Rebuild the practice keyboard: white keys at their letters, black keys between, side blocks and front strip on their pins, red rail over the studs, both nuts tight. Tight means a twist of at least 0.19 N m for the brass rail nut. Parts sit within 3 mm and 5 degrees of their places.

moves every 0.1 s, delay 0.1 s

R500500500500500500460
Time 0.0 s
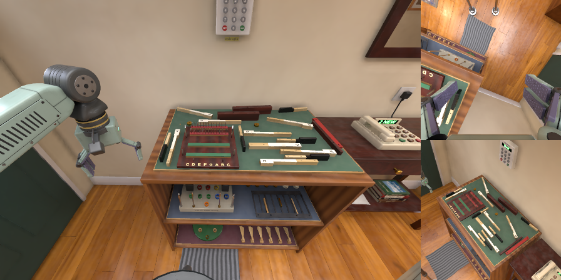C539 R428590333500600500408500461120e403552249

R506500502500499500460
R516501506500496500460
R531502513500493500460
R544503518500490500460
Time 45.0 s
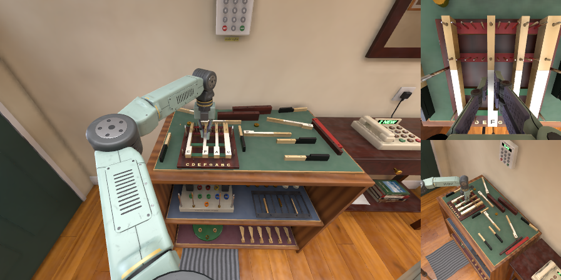C539 R492610397499600499600500497013e446557321

hold
hold
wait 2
R501492499500501500500
R504484496500504500500
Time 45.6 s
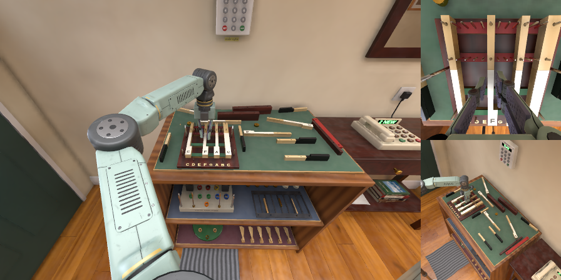C539 R492610397499600499600500497019e446556321

R517481487500514500500
R530484477500526500503
R541486469500535500500
R546489465500540500500
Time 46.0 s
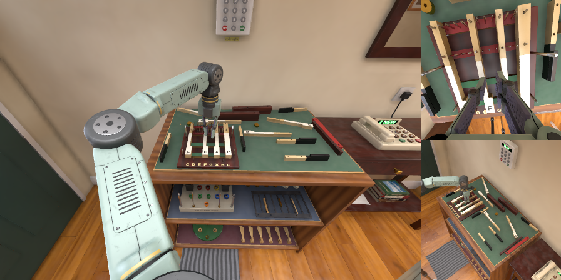C539 R502603389499600499595501469022e446552320

R548492464500541499500
R549493463499543499500
R548495464499542499500
R549497463499542499500
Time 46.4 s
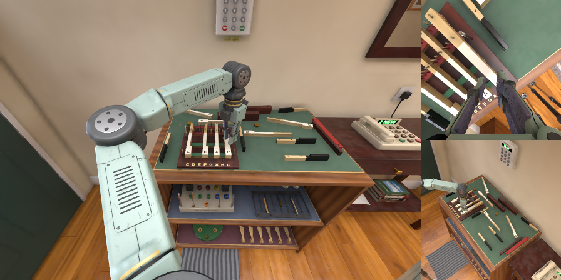C539 R522599373499600500558500419022e451551322

R546499465500539500500
R543502467500536500500
R530505477499526499500
R519508486499517499500
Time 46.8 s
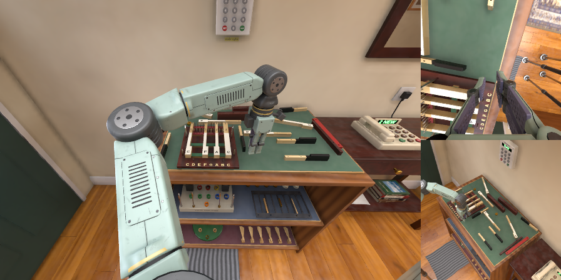C539 R541599359499600501506501400022e459553326

R508506494
hold
R500500500500500500500
hold
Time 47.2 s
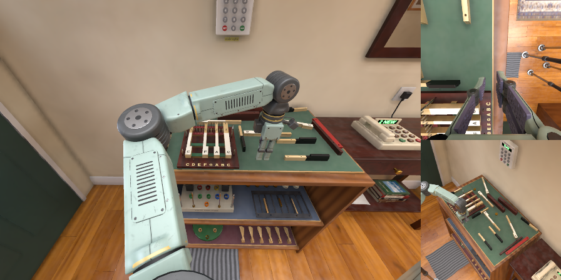C539 R545601356500600500496500400022e460554327

hold
B504496500
B510489500
B517482500
B524475500
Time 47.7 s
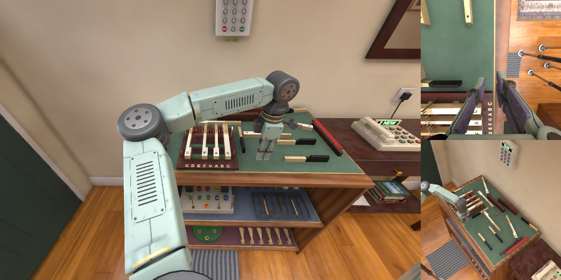C539 R545601356500600501496501400022e461554328

B530469500
B534465500
B536463500
B537462501
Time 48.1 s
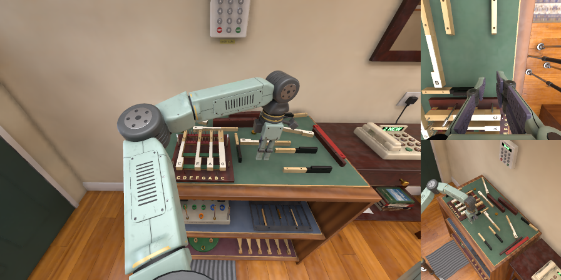C539 R545601356500600500496500400022e461554329

B537461501
B535463500
B532467500
B528471500
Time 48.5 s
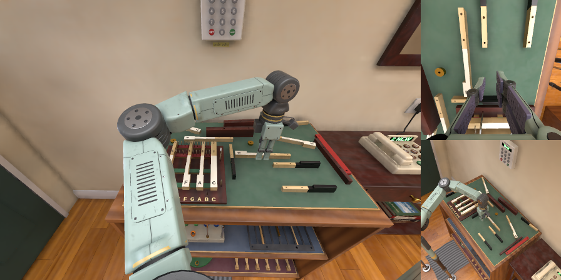C539 R545601356500600500496500400022e461554329

B522478500
B515485500
B507492500
hold
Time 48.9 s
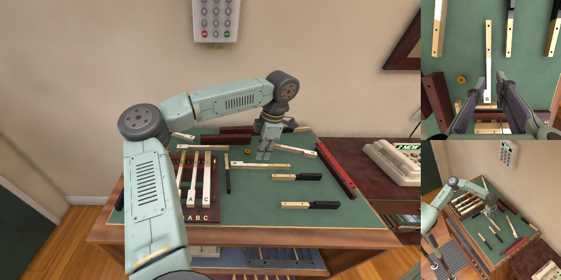C539 R545601356500600500496500400022e461554326

hold
hold
hold
hold
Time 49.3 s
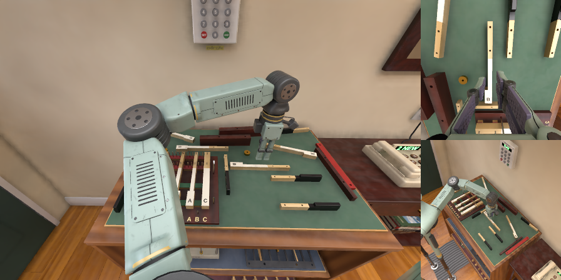C539 R545601356500600500496500400022e460554327

hold
R501510501
R503521502
R503530502
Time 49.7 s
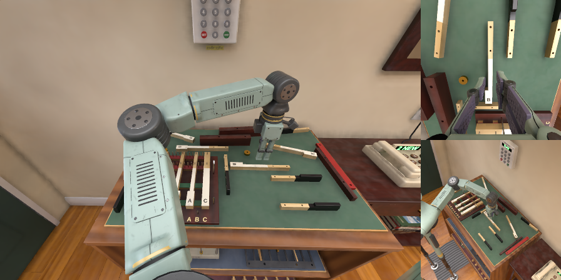C539 R545604357500600500496500400022e461556327

R502531501
R501525500
R500515500
R500506500
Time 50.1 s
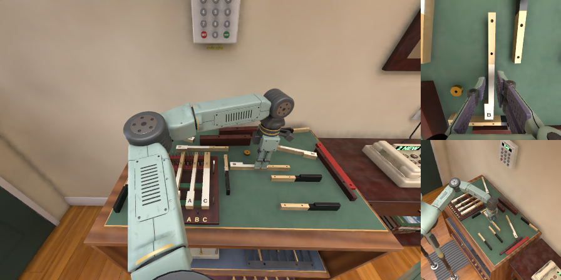C539 R546615357500600500496500400022e460560328

hold
hold
R500500500500500500478
hold
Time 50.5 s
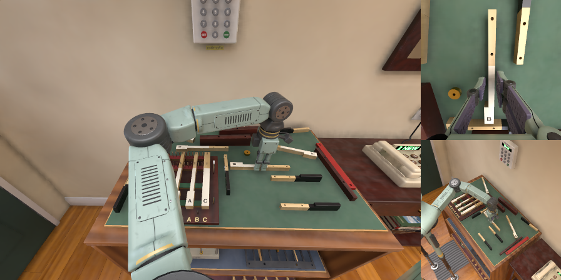C539 R546616357500600500496500400022e460561328

hold
hold
hold
hold
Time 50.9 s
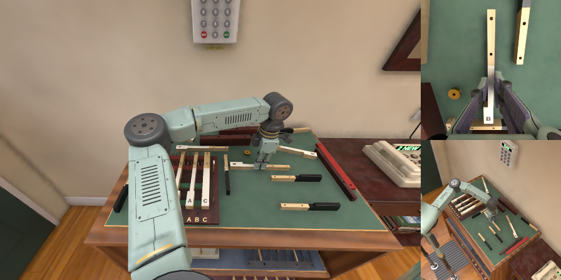C539 R546616357500600500496500400012e460561328

hold
hold
R500490500
R500479500
R499467499
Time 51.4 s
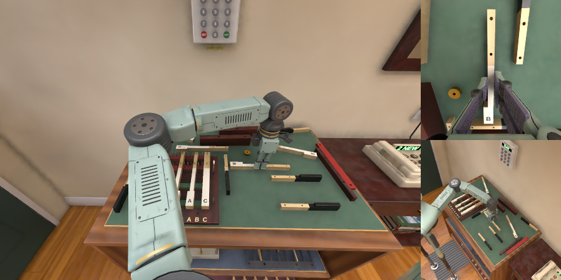C539 R546613357500600500496500400012e460559328

R497460499500498500500
R486459496500489500500
R474464492500478500500
R461471488499469500500
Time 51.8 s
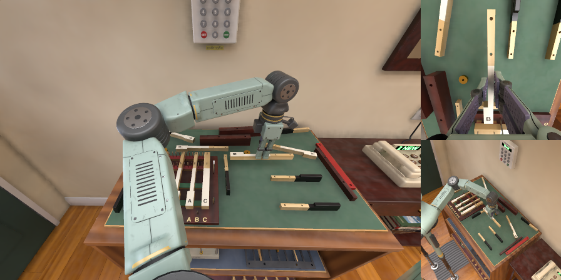C539 R541597355500600501508501400012e456549323

R455478486499464500500
R452484486499461500500
R452490486499460500500
R451495485499459500500
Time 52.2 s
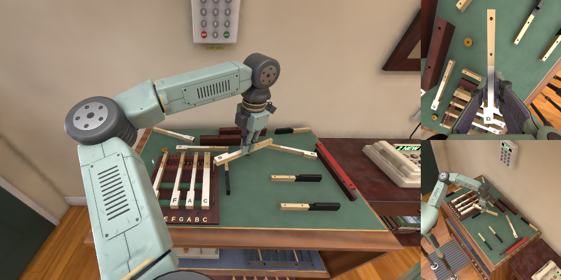C539 R525589351500600501551500414012e444544314

R451500485499461500500
R450505486499460500500e465497461
R453511486499461500500e466513468
R460518488499468501500e472519475
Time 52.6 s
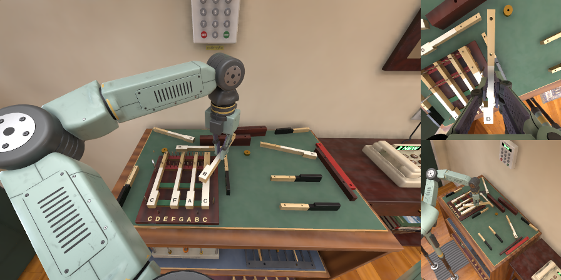C539 R501589344501600500594499466012e423543294

R469524491499475501500
R482523495500485501500
R493517498500494500500
R499511500
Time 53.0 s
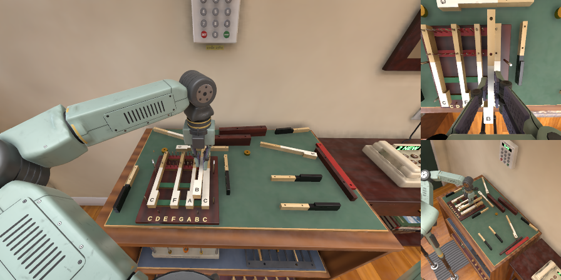C539 R490598340500600500600500497012e417547288

R500505500
R500502500
hold
hold
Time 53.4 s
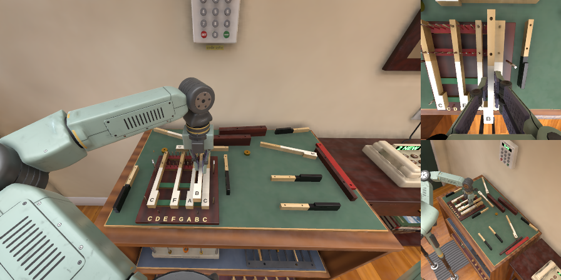C539 R489600341501600500600499498012e416547288

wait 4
R500501500
R499502499
R499504499
R500505500501500499500
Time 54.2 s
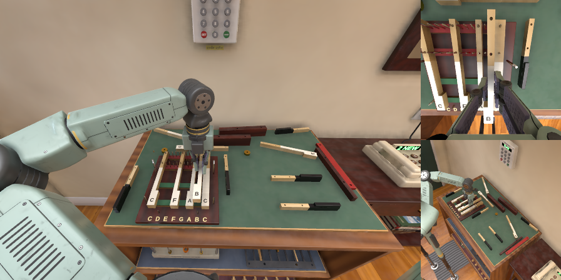C539 R489601340501600500600499498012e416548287

R500506501
R500507500500500500500
R500509500
R500509500
